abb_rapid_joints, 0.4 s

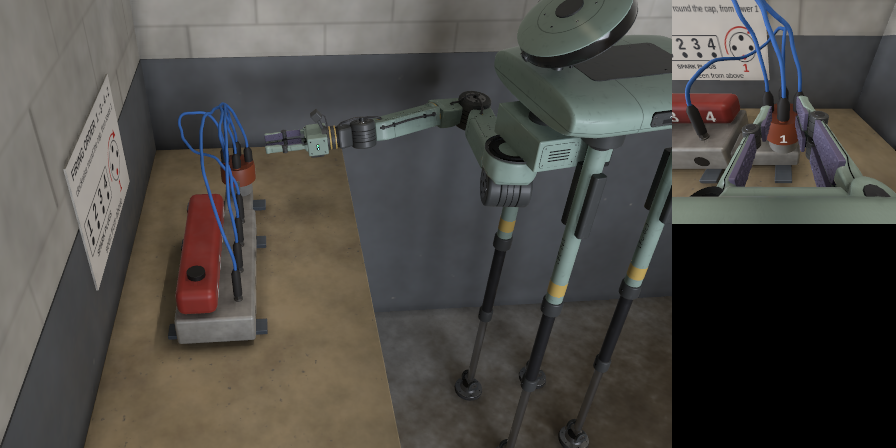R joints 107 92 -87 124 20 -28 -105, 748 -327 200, 98 -18 -11, -18 -98 0, 31. Torso joints 580. Base. Camera 1009 1198 1091, -22 -77 -60, -96 27 2
MoveAbsJ [107.2,92.3,-86.6,124.0,19.8,-28.3,-104.8], vmax, fine, tool0;
g_MoveTo 30.8;
Set_torso [579.6];
Set_base [0.0,0.0,0.0];

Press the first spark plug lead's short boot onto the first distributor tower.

MoveAbsJ [115.1,91.9,-86.2,131.0,20.6,-27.4,-105.5], vmax, fine, tool0;
g_MoveTo 59.8;
Set_torso [583.1];
Set_base [-0.1,0.0,0.0];
